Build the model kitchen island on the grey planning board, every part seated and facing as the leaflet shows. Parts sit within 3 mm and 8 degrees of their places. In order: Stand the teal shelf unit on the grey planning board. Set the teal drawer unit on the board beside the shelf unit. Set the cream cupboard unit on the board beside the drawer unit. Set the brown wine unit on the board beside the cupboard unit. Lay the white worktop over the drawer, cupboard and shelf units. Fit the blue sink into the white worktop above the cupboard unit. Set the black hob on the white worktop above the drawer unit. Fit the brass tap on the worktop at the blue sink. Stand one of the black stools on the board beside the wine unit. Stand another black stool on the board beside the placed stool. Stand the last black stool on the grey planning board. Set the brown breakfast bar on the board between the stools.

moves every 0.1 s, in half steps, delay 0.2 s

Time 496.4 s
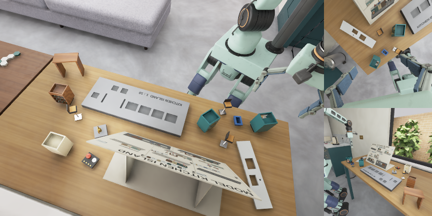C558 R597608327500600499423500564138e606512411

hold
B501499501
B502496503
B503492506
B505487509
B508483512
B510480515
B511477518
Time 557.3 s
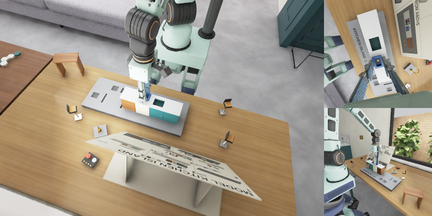C558 R491634350500600500469499405031e526512412

R500506500
hold
R500500500500500500500
hold
hold
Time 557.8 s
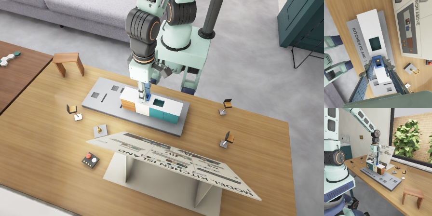C558 R491634350499600499469499405031e526512412

hold
hold
hold
R500500500500500498513
hold
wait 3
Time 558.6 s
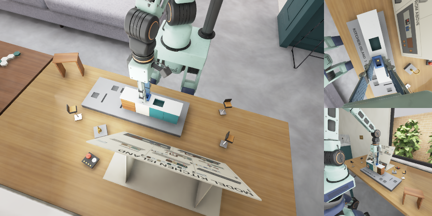C558 R491634350500600499469499405031e526512412

hold
hold
R498486498
R493468495
R467466483
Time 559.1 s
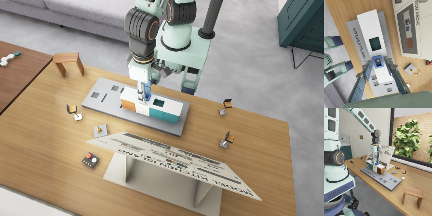C558 R491634350500600499469499405044e526512412

R436478468500502500505
R411496452502506500500
R399510444502510500509
R398520436500510500500
R402522427498510500504
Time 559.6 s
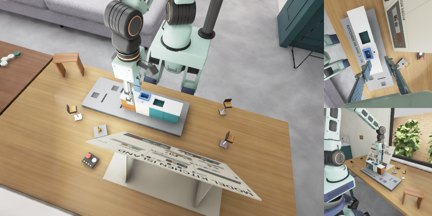C558 R481628345500600499468499405049e525515404

R412522416498512500500e459564402
R425522403498512502500e459572406
R441524394498510502500e457578416
R452524388498510500500e455584425
R461532391498510500500
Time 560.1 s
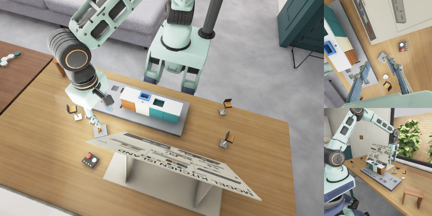C558 R456633325501600501459501409058e514531376

R467542400498508502500
R478554429498506502500
R489560459
R497552482
R499536494
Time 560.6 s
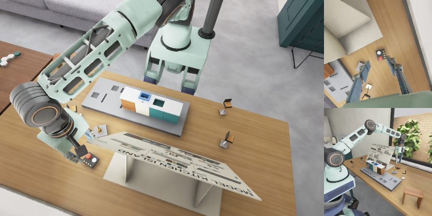C558 R444642297501600501452502412058e502555358

R500520500
hold
hold
hold
hold
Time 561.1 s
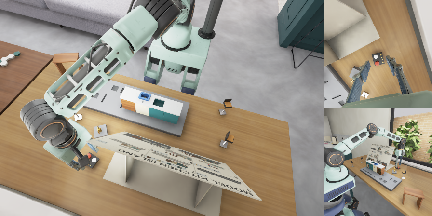C558 R443653294501600501451501413058e500560356

R498518500498502500500
R498534502498504500500
R498540502
R498530500
R498518500
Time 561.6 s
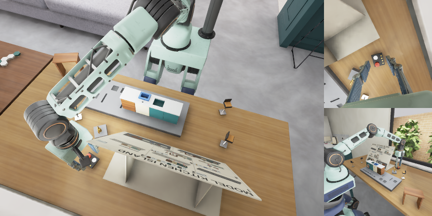C558 R443656294500600500450500414058e500561356

hold
hold
R500498500500500500479
hold
R500500500
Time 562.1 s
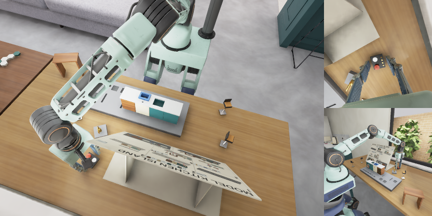C558 R443661294500600499449500414058e500562355

hold
hold
hold
R500500500500500500495
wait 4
R500484500e508498499
R500466500
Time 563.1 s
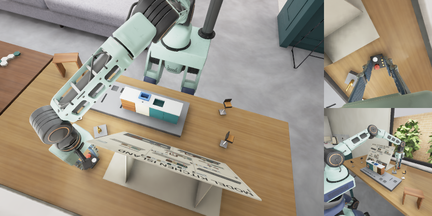C558 R443661294500600499449500414041e500562355

R502442500
R500424502
R503406504500502500500
R508400513502508500500
R522418535502526500500
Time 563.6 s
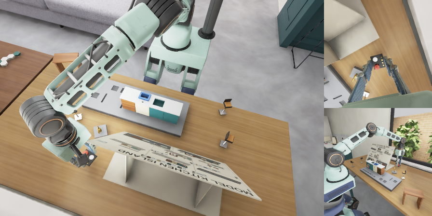C558 R443649294500600499449499414041e501558357

R534444555502546500500
R537468561500560500500e558444529
R532484555502568500500e555460523
R529492552502570500500e546468520
R529492550502568500500e542470521
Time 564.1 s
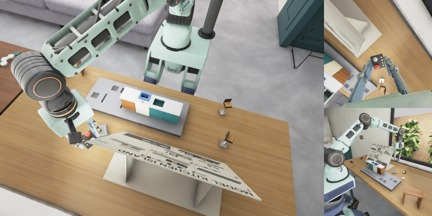C558 R448631303500600499430499429041e511542366

R530492548502568500500e542474521
R534494547502570500500e544476521
R536496545502570500500e544478521
R538494542502568500500e545480523
R539492540502568500500e545484523
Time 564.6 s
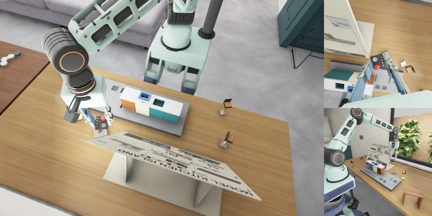C558 R458628318500600499400500494041e524534372

R543492539500570500500e547484524
R547494535500570498500e549486524
R548494532502570498500e548490522
R548494530502570500500e550494522
R549492528502568500500e554496521
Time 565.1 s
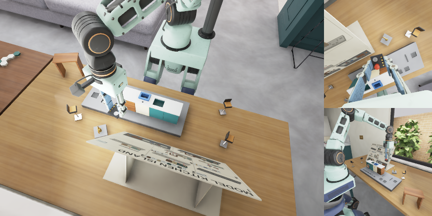C558 R468627329500600499414500550041e536528380

R551492524500568500500e556502519
R552494521502570500500
R554496519502570500500
R556496519500568500500
R564496519500568500500e572522520
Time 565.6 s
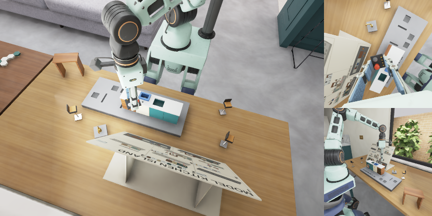C558 R483625337499600499469501595041e552528386

R571502522500564498500e576528519
R568514521502546500500
R556524519502526500500
R534528510500512498500
R513526504500504498500
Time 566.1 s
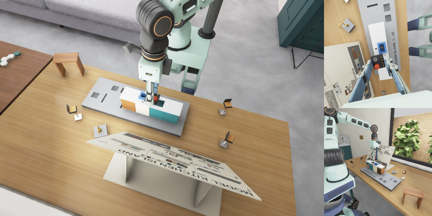C558 R500625342499600499526501597041e571533392

R500518502
hold
hold
hold
R502502500
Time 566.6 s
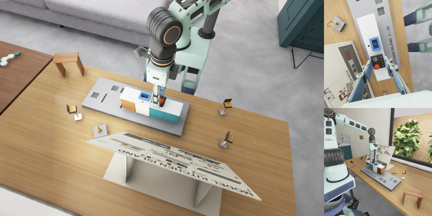C558 R505631344499600499531501595041e574535393

R502506500
R500508500
R500508500
R500506500
R500506500500500502500
R500506500
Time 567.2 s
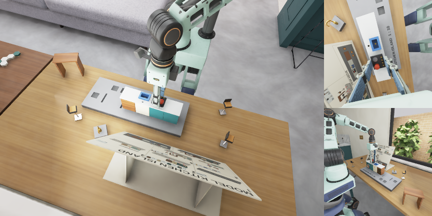C558 R505632344499600499531501595041e574535393

R500506500
R500506500
R500506500
R500506500
R500506500
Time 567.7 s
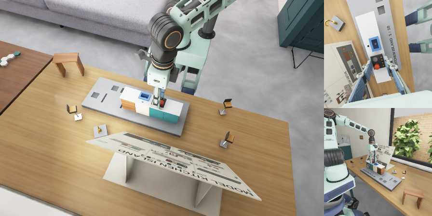C558 R505634344499600499531501595041e574536392

R500504500
R500506500
hold
R500500500
hold
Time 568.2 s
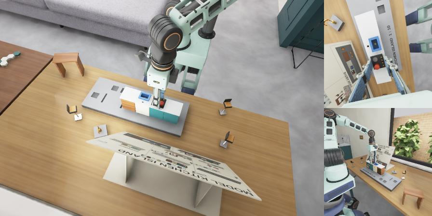C558 R505635344499600499531501595041e574536391

hold
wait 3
R500500500500500500513
hold
hold
hold
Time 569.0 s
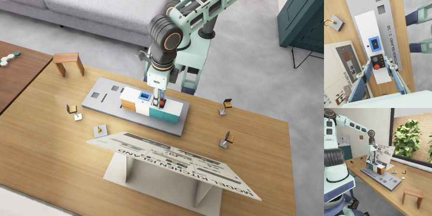C558 R505635344499600499531501595041e574536392

hold
R498488500
R496472499
R472470489500504500500
R443478477500514500492
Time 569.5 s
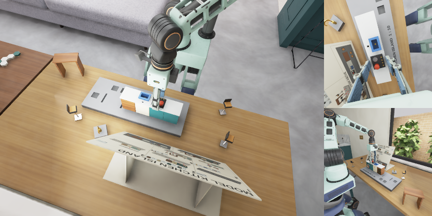C558 R505634344499600499531501595054e574536392

R417492466502532498500
R404502462500548498484
R396512459500558500500e433546406
R396516459500560500492e432554410
R395520457498562500500e421554420
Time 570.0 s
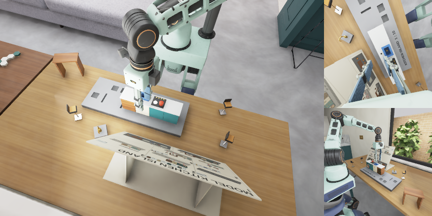C558 R491629338499600500547500588042e563538379

R396522459498562500492e417552431
R402524462498556500500e419552443
R410526463498548502500
R430530469498534502500
R449534476496518501500
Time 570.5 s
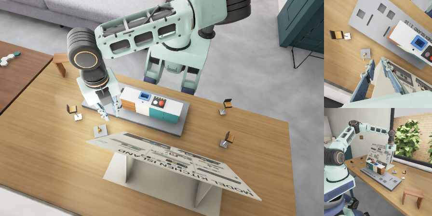C558 R463634327501600501587499549025e541553357

R469532487496508503500
R489526494498502502500
R498514498
R500506500
hold
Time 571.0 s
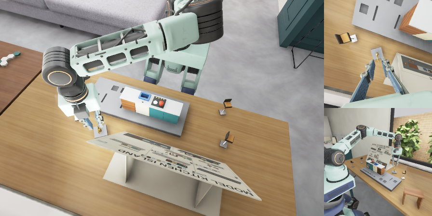C558 R448643321501600500596499529025e529561352

hold
R500510500
R500524502
R500534502e503518491
R500534500e503520491
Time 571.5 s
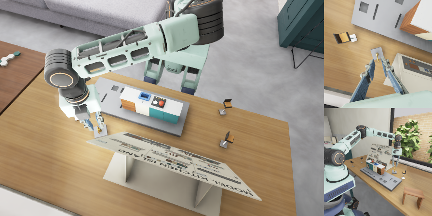C558 R448645321500600500596500529025e529561352

R500530500
R500522502
hold
R500502500
hold
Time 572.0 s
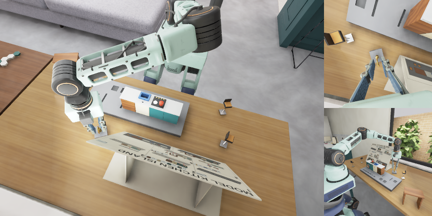C558 R448653321500600500596500529025e529565350

R500500498500498500476
hold
hold
hold
hold
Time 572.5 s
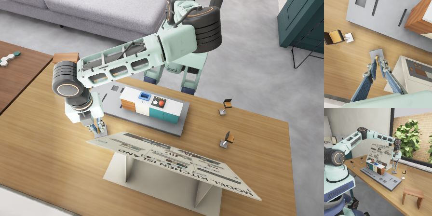C558 R448653321500600500595500530007e529565350

hold
hold
hold
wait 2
R500486500
R502468502500498500500
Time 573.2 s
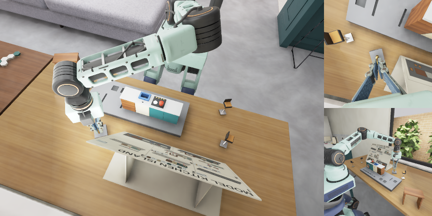C558 R448653321500600500595500530003e529565350

R516452509500488500500
R529448517500472500500e532462521
R534454521500454500500e534460523
R534464521502442500500e529458526
R532472519502436500500e523458528
